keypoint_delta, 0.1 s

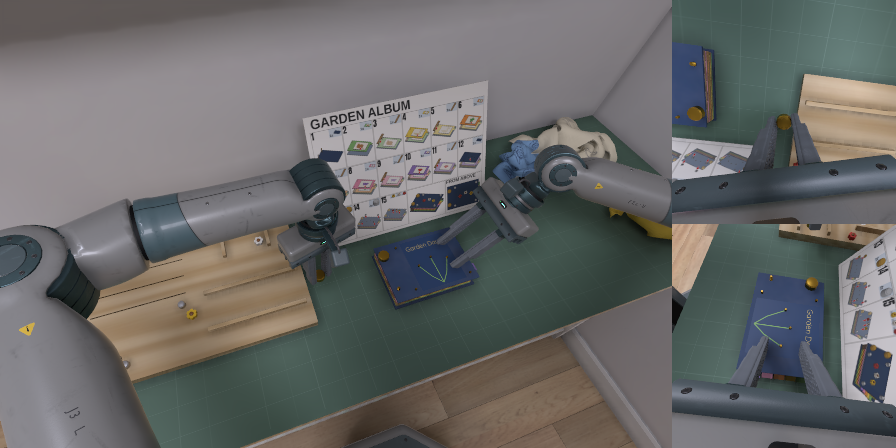R 257 668 398, -56 81 -19, -32 0 95, 50. L -26 651 334, 0 100 0, -83 0 -56, 24. Base. Camera 1522, 1 82 57, 100 -1 0

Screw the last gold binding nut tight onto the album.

R500505500500500500500500500 L579495493528500509476499494 B500500500
